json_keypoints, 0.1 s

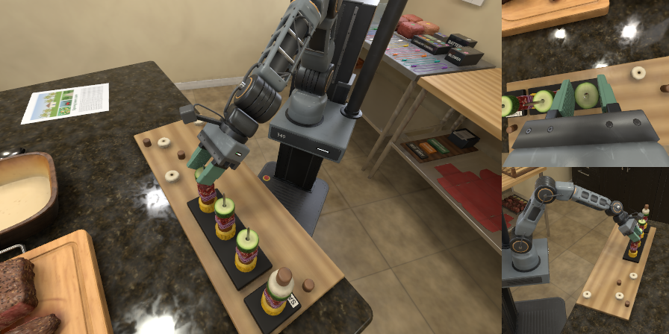R 644 -79 165, 62 -35 -70, -49 -87 0, 39. Base. Camera 908 151 552, -62 -27 -74, -45 89 5
{"arm": {"points": [570.0, -36.4, 249.2, 658.7, -53.0, 164.8, 629.9, -104.2, 165.1]}, "base": [0.0, 0.0, 0.000]}

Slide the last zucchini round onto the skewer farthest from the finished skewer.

{"arm": {"points": [569.7, -37.0, 233.2, 661.1, -48.1, 148.7, 627.5, -109.1, 149.1]}}
